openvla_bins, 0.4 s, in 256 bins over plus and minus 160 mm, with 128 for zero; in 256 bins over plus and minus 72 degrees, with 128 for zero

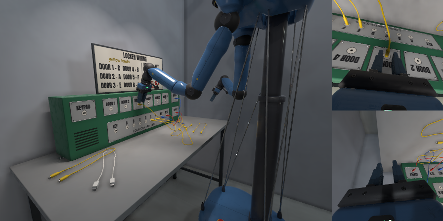R 448 -105 1491, -42 83 36, -40 19 -90, 29. L -173 -67 1046, -30 88 38, -58 15 -80, 27. Base. Camera 1157, -2 -99 -17

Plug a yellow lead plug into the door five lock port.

64 83 103 147 88 124 78 137 137 64 128 133 127 72 128 128 128
